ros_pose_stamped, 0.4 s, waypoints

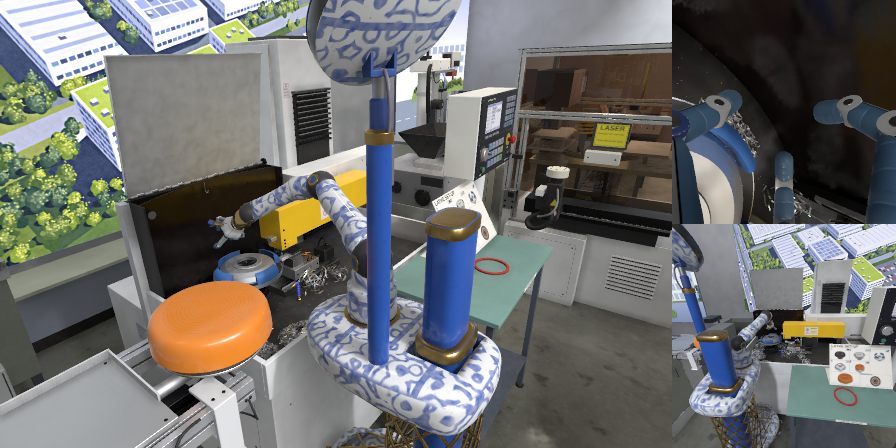R 835 -59 289, 81 -2 -59, 28 -87 41, 64, tips 0 -49 147, 31 18 138, -31 18 138. Base. Camera -494 816 947, 59 -71 -38, -78 -63 -4
pose: {position: {x: 0.8352, y: -0.0587, z: 0.2889}, orientation: {x: 0.864, y: 0.224, z: 0.434, w: 0.126}}
gripper: {position: 0.0645}
thumb: {thumb_x: 0.0000, thumb_y: -0.0489, thumb_z: 0.1465}
index: {index_x: 0.0312, index_y: 0.0182, index_z: 0.1385}
middle: {middle_x: -0.0309, middle_y: 0.0179, middle_z: 0.1380}
base: {forward: 0.0000, left: 0.0000, turn_left: 0.000}

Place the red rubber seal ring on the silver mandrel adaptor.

pose: {position: {x: 0.7958, y: -0.0430, z: 0.3057}, orientation: {x: 0.842, y: 0.319, z: 0.411, w: 0.142}}
gripper: {position: 0.0351}
thumb: {thumb_x: 0.0000, thumb_y: -0.0295, thumb_z: 0.1327}
index: {index_x: 0.0204, index_y: 0.0117, index_z: 0.1333}
middle: {middle_x: -0.0202, middle_y: 0.0114, middle_z: 0.1331}
base: {forward: 0.0002, left: 0.0000, turn_left: 0.000}
